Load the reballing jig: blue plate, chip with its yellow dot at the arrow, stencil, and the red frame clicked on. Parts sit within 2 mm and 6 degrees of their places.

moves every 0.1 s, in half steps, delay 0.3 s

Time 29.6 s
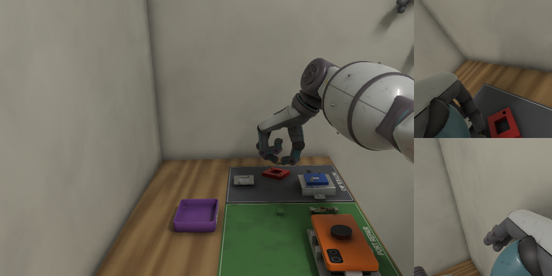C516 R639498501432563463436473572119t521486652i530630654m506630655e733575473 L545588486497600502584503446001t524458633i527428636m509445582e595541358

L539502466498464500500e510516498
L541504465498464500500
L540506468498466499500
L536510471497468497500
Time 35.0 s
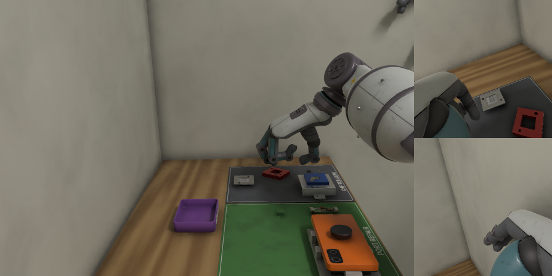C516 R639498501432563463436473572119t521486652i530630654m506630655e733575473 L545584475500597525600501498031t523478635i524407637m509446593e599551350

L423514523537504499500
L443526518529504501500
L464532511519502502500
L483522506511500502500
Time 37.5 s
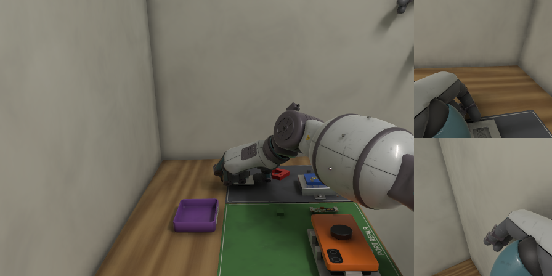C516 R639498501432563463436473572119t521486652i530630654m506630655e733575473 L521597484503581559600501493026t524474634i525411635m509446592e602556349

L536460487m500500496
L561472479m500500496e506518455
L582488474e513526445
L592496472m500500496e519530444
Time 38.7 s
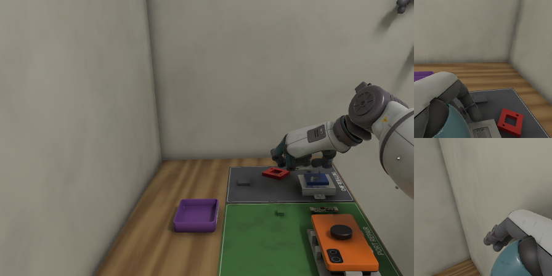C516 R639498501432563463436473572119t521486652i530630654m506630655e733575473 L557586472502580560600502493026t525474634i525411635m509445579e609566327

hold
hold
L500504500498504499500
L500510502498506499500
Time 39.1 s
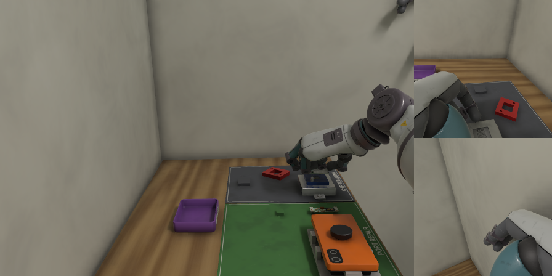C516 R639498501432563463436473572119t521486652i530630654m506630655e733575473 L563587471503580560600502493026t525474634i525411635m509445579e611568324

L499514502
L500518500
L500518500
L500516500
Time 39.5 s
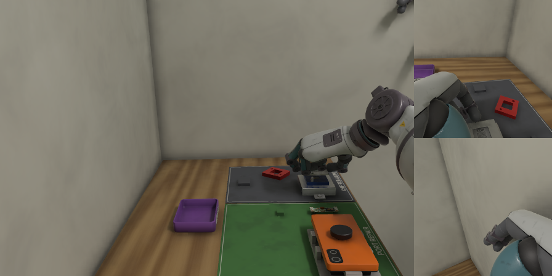C516 R639498501432563463436473572119t521486652i530630654m506630655e733575473 L563588471504581559600502491026t525474634i525411635m509445579e610567324

L500510500
hold
L500504500
hold
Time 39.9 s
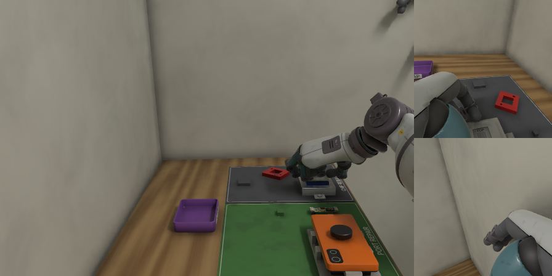C516 R639498501432563463436473572119t521486652i530630654m506630655e733575473 L563592471505581559600502490026t525474634i525411635m509445579e611568324

Lt500486495i503515495m500499500
L500502500t500495499i501505499
L500500500t500501500i499500500m500501500
L500498500i499499500m500501500
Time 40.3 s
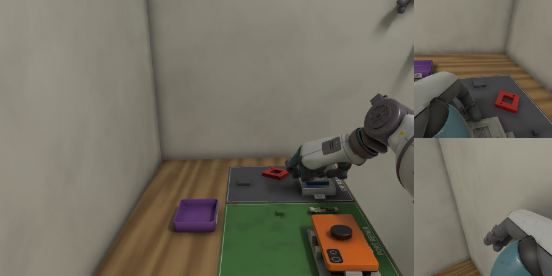C516 R639498501432563463436473572119t521486652i530630654m506630655e733575473 L563592471505581559600501490026t525474634i525411636m509445579e612569324

L498494500t500502500
L498480500500498500500t500502500i500498500
L495466505500492500500t499503502i499496501m500500505
L490474517500482500500m500501507e501500537
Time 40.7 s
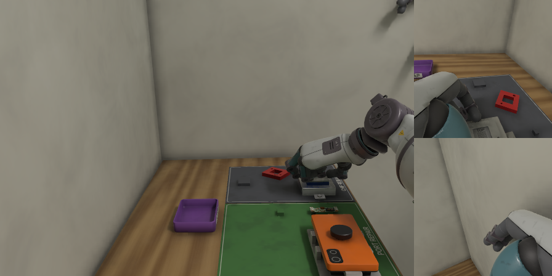C516 R639498501432563463436473572119t521486652i530630654m506630655e733575473 L563592471505581559600501490026t525474634i525410636m509445579e612569324

L484490527500472500500t499501501i500498501m500500507
L479500532498468500500m500500507
L477502534498466500500m500500506
L479500534500464500500m500500505
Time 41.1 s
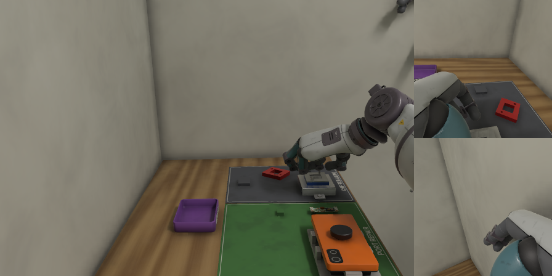C516 R639498501432563463436473572119t521486652i530630654m506630655e733575473 L562587472501581559600501497031t525477635i524407637m509446583e611568328

L479500532500464500500
L479500532498464500500e515494581
L477500532498464500500e514488583
L477500534498464500500e516484585
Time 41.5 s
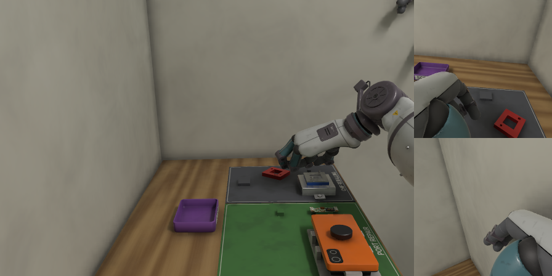C516 R639498501432563463436473572119t521486652i530630654m506630655e733575473 L556587479487581557598501521031t524477635i524406637m509446591e616571343

L477502534498464500500e517480586
L477500534499464502500
L477500534500466502500
L479502534500466500500
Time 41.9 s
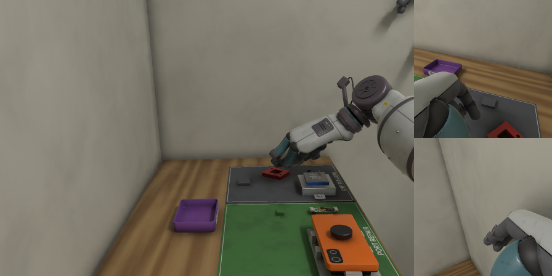C516 R639498501432563463436473572119t521486652i530630654m506630655e733575473 L551587485474581552589500545031t524477635i524406637m509446592e619569361

L480508529498468500500
L485512524498474500500
L489516515498482500500
L496512507500490500500
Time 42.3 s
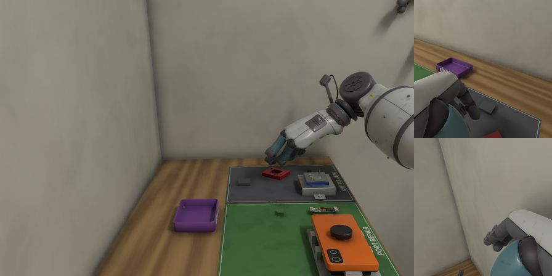C516 R639498501432563463436473572119t521486652i530630654m506630655e733575473 L546587492462581544575500566031t524477635i524406637m509446592e623563379

hold
hold
hold
L500516500499502502500
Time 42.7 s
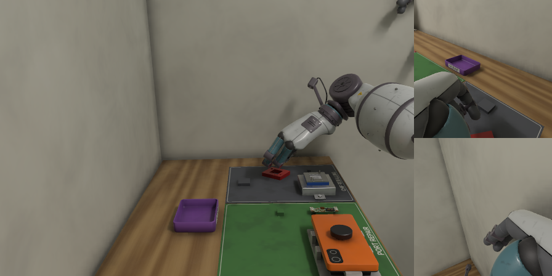C516 R639498501432563463436473572119t521486652i530630654m506630655e733575473 L543590496456582537565501576031t524477635i524406637m509446592e626557390

L502532501
L502538501
L500528500
L500516498
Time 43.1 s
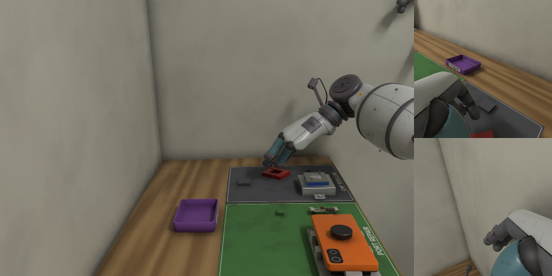C516 R639498501432563463436473572119t521486652i530630654m506630655e733575473 L543591496455581537565501576031t524477635i524406637m509446592e626558390

hold
hold
L500500500
Lt500498498i500502498
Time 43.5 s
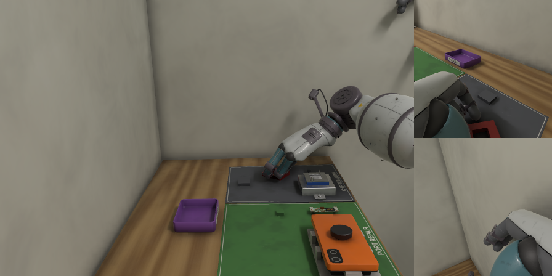C516 R639498501432563463436473572119t521486652i530630654m506630655e733575473 L543597496455581537566502576031t524477635i524406637m509446592e628559390

L499502502t500495498i501505498
L499504502
L498504500i501504500
L500504500t500503501i500501500
Lt500496500i501507498m500500499
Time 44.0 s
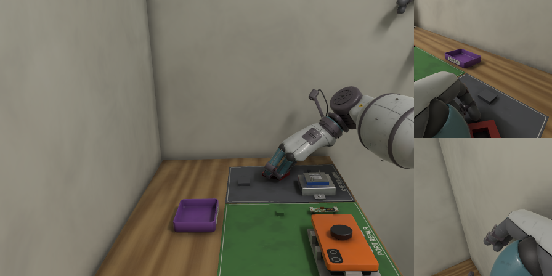C516 R639498501432563463436473572119t521486652i530630654m506630655e733575473 L543597496455581537566502576028t524475634i525408635m509446592e628559390

Lt500489498i501513495m500500496
L500492502500498500500t501483496i502516494
L503482503500496500500m500500496e496488507
L508482508500490502500t501481493i503518494m500500496e501480522
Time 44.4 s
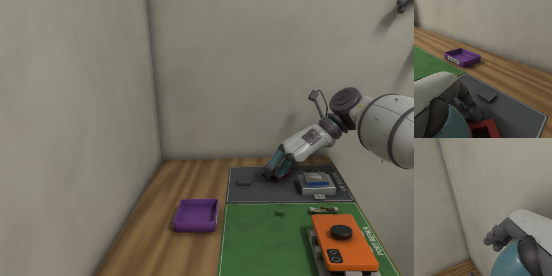C516 R639498501432563463436473572119t521486652i530630654m506630655e733575473 L543598496455581537566502576026t525475634i525411635m509446592e628559390

L512492514499486502500i503518493m500500496e509476537
L516506515498486500500m500500496e511480536
L511510512498490500500e504482526
L505512505m500500496e499486513
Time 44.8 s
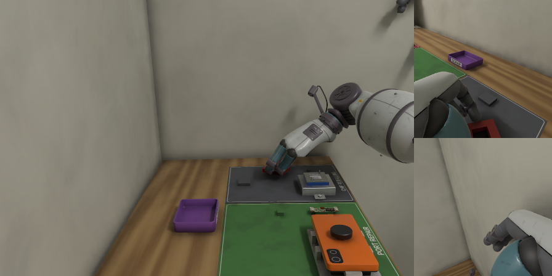C516 R639498501432563463436473572119t521486652i530630654m506630655e733574473 L544595497453581535561502579026t525475635i525411635m509446586e628557392

L500510502e495490503
L500506500e494496499
Lm500499498
hold
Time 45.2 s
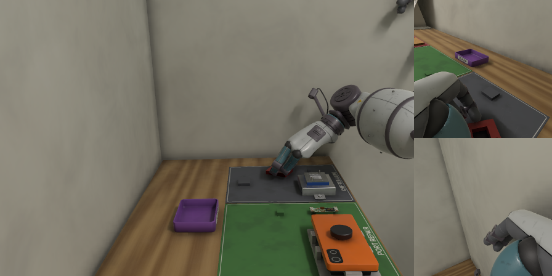C516 R639498501432563463436473572119t521486652i530630654m506630655e733575473 L546597499450581531557503582026t525474635i525411635m509446581e629553398

hold
Lt500490497i502510497
L500500500t500500501i500501500m500501501
L502498500t500501500i500499500
L502494500
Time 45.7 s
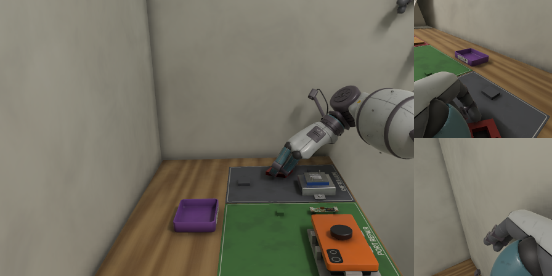C516 R639498501432563463436473572119t521486652i530630654m506630655e733575473 L546598499451581531557503582026t525474635i525411636m509445579e628552397

L500476500t500502500i500498500
L498458500502502500500t499503500i499497500m500500503
L498452499502512500500t496504504i498494504m500500507
L499464494500522500500t498503503m500500508
L497480495500532500500m500500508
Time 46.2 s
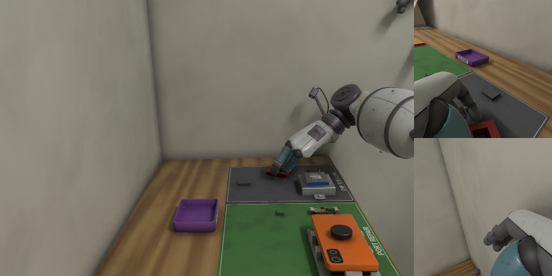C516 R639498501432563463436473572119t521486652i530630654m506630655e733575473 L546596499451581531557503582027t525475635i525410636m509446580e628553397

L495492497500536500500t500500501i500500501m500500506
L498500499500538500500e472522435
L498500499500538500500
L497500497500540498500
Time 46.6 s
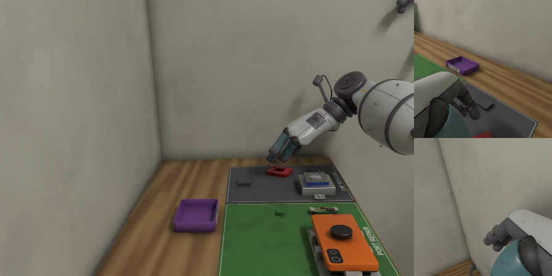C516 R639498501432563463436473572119t521486652i530630654m506630655e733575473 L546588498456581538568503573034t523479638i523404640m509446589e624556389

L497502497501540498500
L496498499502538500500
L496500499502538500500e470500444
L496500499501538498500
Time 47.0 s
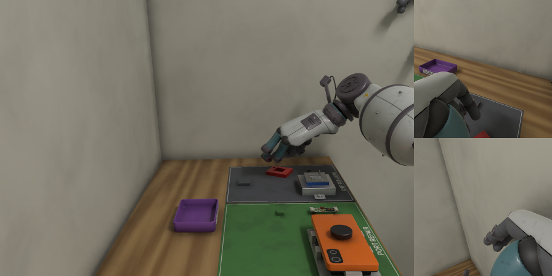C516 R639498501432563463436473572119t521486652i530630654m506630655e733575473 L546588498469582548586503551034t523479639i523405640m509446592e618560376

L495498497501540498500
L496500499502540500500
L494500499502538500500
L494500499501538498500
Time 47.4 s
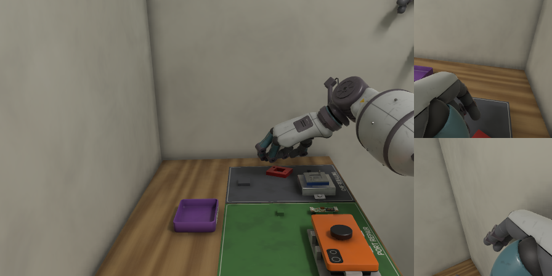C516 R639498501432563463436473572119t521486652i530630654m506630655e733575473 L546588498484582555597502526034t523479639i523405640m509446592e612560365

L494498499501538498500e466476463
L496498499501538498500
L494500499501540498500
L494500501501540498500
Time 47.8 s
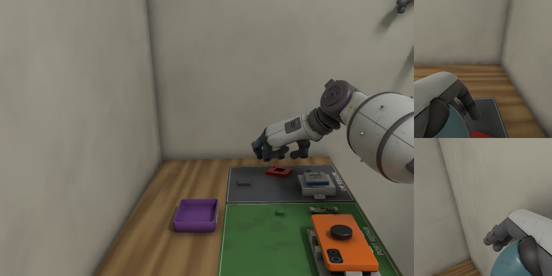C516 R639498501432563463436473572119t521486652i530630654m506630655e733575473 L546588498500582557600502497034t523479639i523405640m509446592e607559356

L495498503501538498500
L494502501500538498500
L494504501500536500500
L496506501502528500500
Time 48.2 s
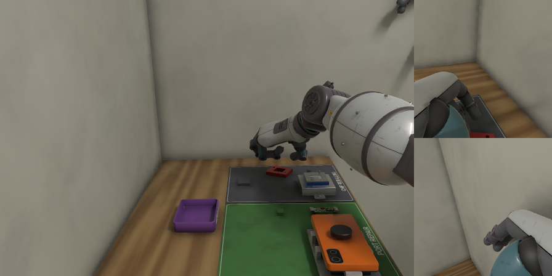C516 R639498501432563463436473572119t521486652i530630654m506630655e733575473 L546588499517582555595501469034t523479639i523405640m509446592e600553351

L496506501501520498500e489480505
hold
hold
L500500500500500500500
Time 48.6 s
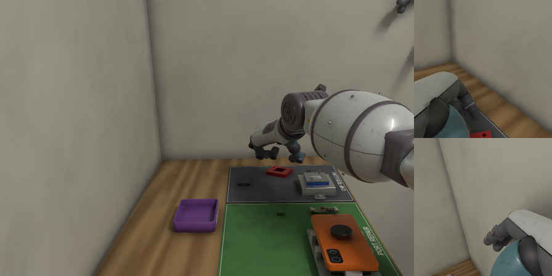C516 R639498501432563463436473572119t521486652i530630654m506630655e733575473 L546589499530582549585501447034t523479639i523405640m509446592e596547351

L500500500
L500502500
L500518500500496500500
L498532500500494500500
L500536500
